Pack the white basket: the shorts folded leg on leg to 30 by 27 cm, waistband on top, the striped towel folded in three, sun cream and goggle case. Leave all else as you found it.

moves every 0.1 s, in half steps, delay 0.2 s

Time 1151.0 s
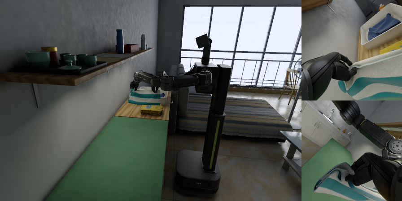C521 R515617614485593466463463415004t513527605i518544606m503543608r490537601l477539592e570624692 L468617622488599507536510407000t517458601i517439605m502452609r489454602l476430592e533579541

B500423500
B500425499
B501427499
B501430500
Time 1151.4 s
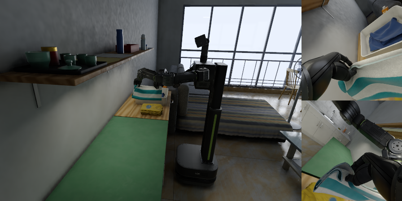C521 R520617645485593466463463415004t513527605i518544606m503543608r490537601l477539592e575624723 L473617653488599507536510407000t517458601i517439605m502452609r489454602l476430592e538579573

B501432500
B500435500
B500439500
B500443500
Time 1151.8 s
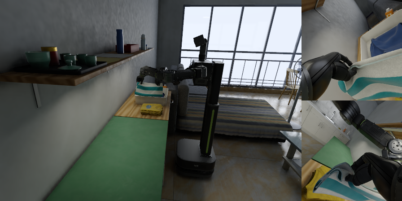C521 R524617674485593466462463415004t513527605i518544606m503543608r490537601l477539592e580624752 L477617682488599507535510407000t517458601i517439605m502452609r489454602l476430592e542579602

B500447500
B500451500
B500455500
B501460500
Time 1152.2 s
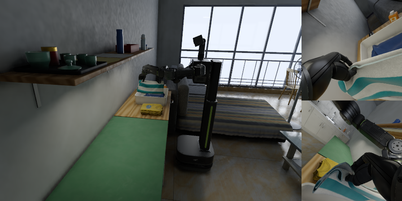C521 R528617696485593466463463415004t513527605i518544606m503543608r490537601l477539592e584624776 L481617704488599506535510407000t517458601i517439605m502452609r489454602l476430592e546579625

B501465500
B500471500
B500476500
B500482500
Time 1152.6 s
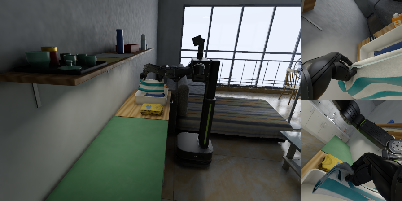C521 R530617712485593466463463415004t513527605i518544606m503543608r490537601l477539592e586624792 L483617720488599506535510407000t517458601i517439605m502452609r489454602l476430592e548579642

B500487500
B500493500
hold
hold
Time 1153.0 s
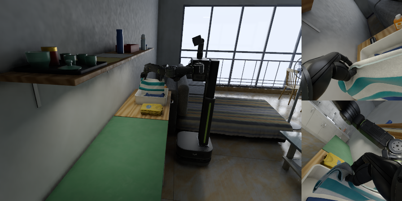C521 R531617719485593466463463415004t513527605i518544606m503543608r490537601l477539592e588624800 L484617727488599506535510407000t517458601i517439605m502452609r489454602l476430592e550579650

hold
hold
hold
hold
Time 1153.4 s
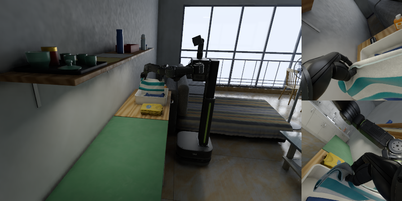C521 R531617719485593466463463415004t513527605i518544606m503543608r490537601l477539592e588624801 L484617727488599507535510407000t517458601i517439605m502452609r489454602l476430592e550579650

hold
hold
R503506500 L503506500
R503514500 L504514502
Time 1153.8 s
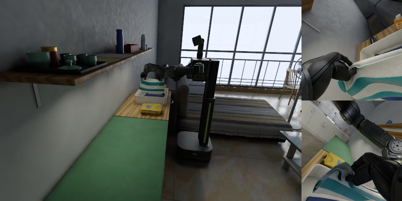C521 R531617719485593466463463415004t513527605i518544606m503543608r490537601l477539592e588624801 L484617727488599507535510407000t517458601i517439605m502452609r489454602l476430592e550579650

R504524502502500499500 L506526501
R506534501 L506536501
R506542501 L506546501497498500500
R506548501502500499500 L505552503
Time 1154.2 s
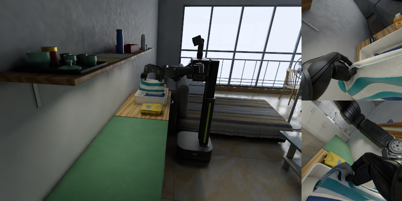C521 R531619719485593466463463415004t513527605i518544606m503543608r490536601l477539592e588624801 L485619727488599507535510407000t517458601i517439605m502452609r489454602l476430592e550580650

R506550501 L505556503496498498500
R505552503502500499500 L507556505496500498500
R505552503502500499500 L505556506
R505554503 L506556508497500500500
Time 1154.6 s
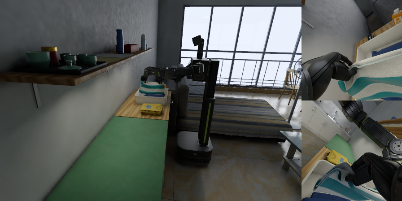C521 R532626719486593467462464415004t513527605i518544606m503543608r490536601l477539592e591627801 L485627727489599505536509407000t517458601i517439605m502452609r489454602l476430592e550583651

R505554506503500500500 L506556511496500498500
R506556511503500500500 L506556513494500499500
R507554515504500499500 L508554519494502499500e495516532
R507552522t507547470 L508552527494502499500
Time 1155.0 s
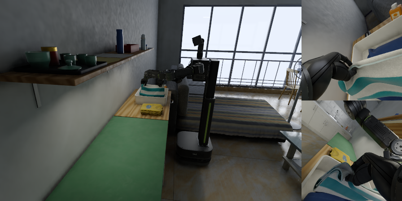C521 R532634719486594468462465414004t513527605i518543606m503543608r490536601l477539592e595630801 L485636728490599504536507407000t517458601i517439605m502452609r489454602l476430592e550588653

R508546527 L509544531494502499500
R508540532503502498500 L508538537494502499500
R509532541 L508532542493502501500
R510526545504500499500 L510528548493502501500
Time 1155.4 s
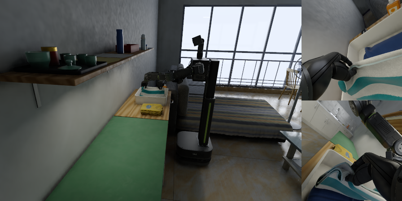C521 R533644723487594470462467413004t513527605i518543606m503543608r490536601l477539592e598632803 L486645732491600501534504406000t517458601i517439605m502452609r489454602l476430592e550590657

R512526551504500499500 L511524553493502501500
R512526554506500498500 L511522553493502501500
R511528553 L510524551491500502500
R510530551505500496500 L510526548491500502500
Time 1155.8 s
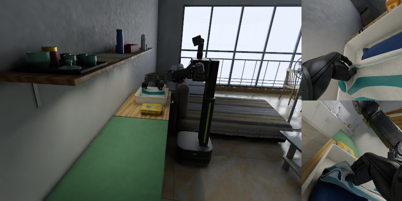C521 R534648730487595472462469413004t513527605i518543606m503543608r490536601l477539592e602632807 L487650739491600497533500406000t517458601i517439605m502452609r489454602l476430592e549592665

R509532547506500498500 L510530545491500502500
R507534545506500498500 L510532545491500502500
R509536544506500498500 L510534545
R511536543506500498500 L509534544492500503500
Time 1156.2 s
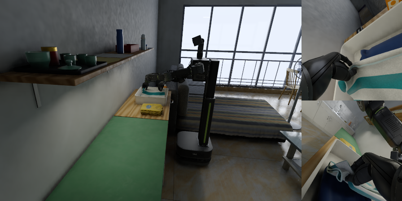C521 R535653738489596474461472412004t513527605i518543606m503543608r490536601l477539592e606632812 L489654747490599493532496405000t517458601i517439605m502452609r489454602l476430592e549593674

R511538543508500497500 L511534543
R508538539 L509534541495498504500
R507538538506500498500 L508534537495498504500
R508534532506500498500 L509532534
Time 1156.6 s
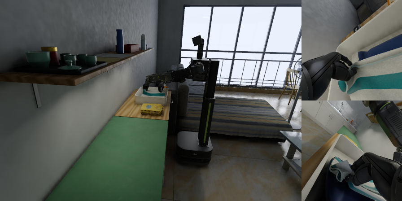C521 R536659745490597478461475411004t513526605i518543606m503543607r490536601l477539592e609632815 L490660754489599489532493406000t517457601i517439605m502452609r489454602l476430592e550596683

R507528528 L508526527497500502500
R506522521 L508518519
R504512512 L506510511498500501500
R504506505502500499500
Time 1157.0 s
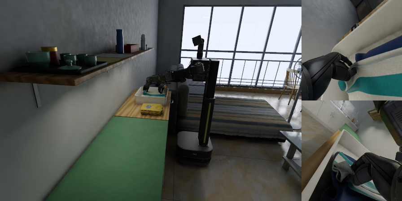C521 R537665750491598480461478411004t513526605i518543606m503543607r490536601l477539592e612632818 L491665759488599487533492406000t517457601i517439605m502452609r489454602l476430592e553598692

hold
hold
L503498498
hold
Rt507547471i496473485l499501500 Lt502469476m503522487
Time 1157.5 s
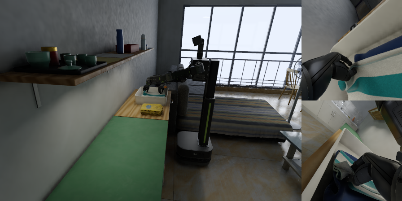C521 R538666752492598481461479410004t513526605i518543606m503543607r490536601l477539592e612631818 L491666760488598487532491406000t517457601i517439605m502452609r489454602l476430592e554599696

R503498500t504536482i498485492m501493494r499506501l497508502e497494505 L503498500t499482488i500510498m502512493r500494501
R502498503t501507497i499509500m500513499r498524503l496519502 L502498503t496511501i501498500m501492497r500484501l500498500
R504498505t500484500i500525500m500525499r498533502l500529500 Lt495533503i501491500m501481497r500480501l500496499
R504498505502500499500t500477500i500525499m501526499r500530499l502524499 L504496505t494537503i501489500m501478496r500481499
R504498505t500475499i500523497m501519497r501515498l503515498 L502496503501498502500t496533501m501481497r500488499
R504496505t500489499i500509499m500507499r501506499l502507498 L504496505t499513500i500497500m500492499
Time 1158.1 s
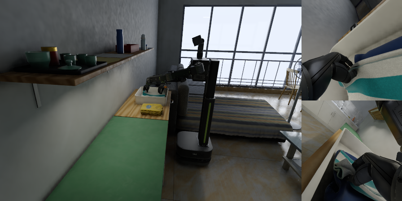C521 R538666752492598481461479410015t513526604i517554606m503555607r488556604l474557594e612631819 L491666761488598487533491406014t516467603i517436605m503444607r489440603l476428592e555599697

R504496505503500500500t500498499i500502500 Lt500502500m500498500
R504496505t500502500i500498501 L505498503t500497500
R504498505m500499500 L504498505500500503500
R504498505 L504496505
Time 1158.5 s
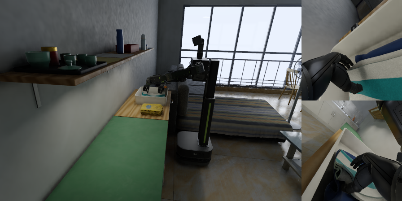C521 R538666753492598481461480410055t513505604i517573605m503572605r489572602l477573592e613630820 L490666762488598487533492406055t512496604i518428605m503428605r489429602l476426591e555599698

R504498505502500499500 L504496505
R504498505 L502496503
R504498505 L502498503501498502500
R504498505 L505498503
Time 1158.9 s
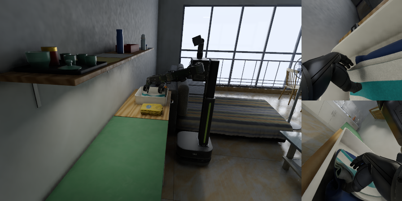C521 R538665754492598482461481410052t513507604i517572605m503572605r489572602l477573591e613630820 L490666763487598487533492406053t512493604i518428605m503428605r489429602l476426591e556599700

R505498506502500499500 L505498503
R505498506 L505496503
R504498505 L502496503
R504496505 L502494503
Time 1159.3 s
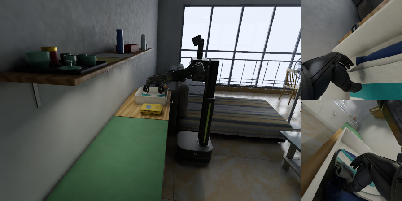C521 R539665755493598483461481410052t513507604i517572605m503572605r489572602l477573591e613630821 L490666764486598487534492406053t512493604i518428605m503428605r489429602l476426591e556599701

R504488505503500500500 L504486502501498502500
R504476505 L507476502504498502500
R502466503 L507466499506498501500
R501462502 L507462499
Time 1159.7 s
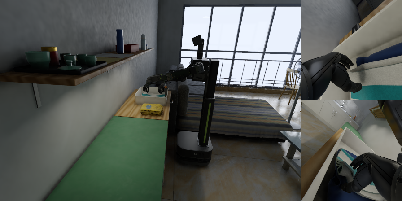C521 R539665756493598483461482410052t513507604i517572605m503572605r489572602l477573591e613629822 L490665765486598487534492406053t512493604i518428605m503428605r489429602l476426591e557598703

R502462503 L507462499504498499500
R502464503 L506462501504498499500e487480480
R502472503 L506472498504498499500e490484480
hold
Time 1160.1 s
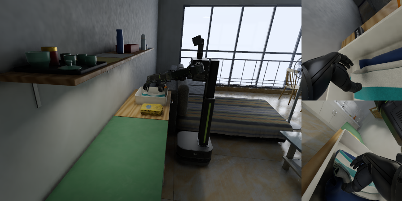C521 R539660757493599484460483410052t513507604i517572605m503572605r489572602l477573591e613627823 L491660766486598489535495407053t512493604i518428605m503428605r489429602l476426591e554596697

L505492496
hold
hold
R506498498504500499500 L502498493
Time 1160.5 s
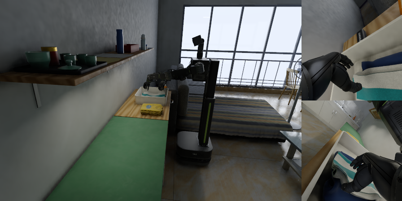C521 R539657758493598484460483410052t513507604i517572605m503572605r489572602l477573591e612626824 L491657766486599491536496407053t512493604i518428605m503428605r489429602l476426591e553594694

R509496498509498495500 L502498486497498500500
R514492499518494494500 L503498475496496498500
R520492500525490490500 L502498468493496498500
R522492498527490489500e467474506 L503498465492496496500
R522494498527490489500e463466511 L503500465492496496500
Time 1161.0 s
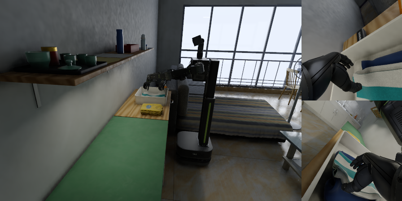C521 R540656758494599487461485409052t513507604i517572605m503572605r489572602l477573591e611626824 L491657765487599490537496407053t512493604i518428605m503428605r489429602l476426591e552594693

R518494501521492491500e466464512 L502500470
R514496502518494494500e473470511 L501502476496498498500
R510506500e481478508 L500508484
R507518499506498498500e488488504 L503520490
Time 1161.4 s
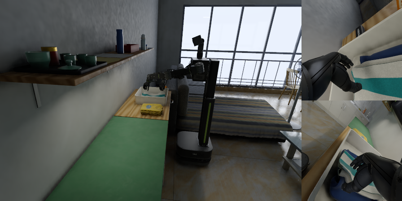C521 R543655758500600502466502406052t513507604i517572605m503572605r489572602l477573591e606621826 L491657759489598486539491408053t512493604i518428605m503428605r489429602l476426591e551593690

R503540498e499500498 L503542495
R503560498 L503562498
R502564499 L504564499
R503556498 L503554498
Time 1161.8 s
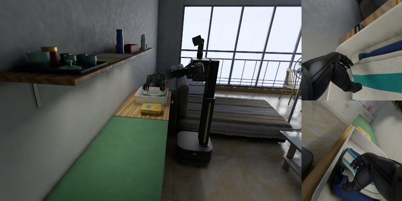C521 R545658759502600506467507406052t513507604i517572605m503572605r489572602l477573591e605619827 L491660758490598485539490408053t512493604i518428605m503428605r489429602l476426591e551595689

R502536499 L503534498
R502516499 L505514496
R502488499 L505488496
R502468499 L505464496
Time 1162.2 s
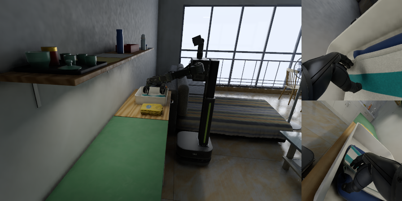C521 R545667759502600506468507406052t513507604i517572605m503572605r489572602l477573591e606621825 L491669758490598485539490408053t512493604i518428605m503428605r489429602l476426591e555600695

R502452499 L503448498
R502444499 L503440498
R503442498 L503438498
R503442498 L503436498e483462478
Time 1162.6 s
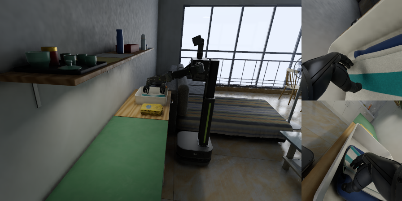C521 R544664759502600506467507406052t513507604i517572605m503572605r489572602l477573591e606621826 L491666758490598484539490408053t512493604i518428605m503428605r489429602l476426591e553598693

R503442498 L503436498
R502446499e480472510 L503440498
R502460499 L503456498
R502476499
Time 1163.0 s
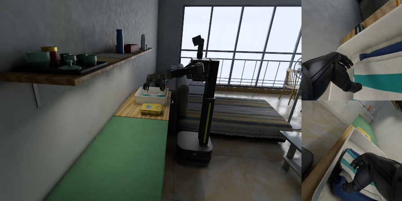C521 R545655759502600506467507406052t513507604i517572605m503572605r489572602l477573591e604618827 L491657758489598485539490408053t512493604i518428605m503428605r489429602l476426591e550593688

L503488498
hold
hold
hold
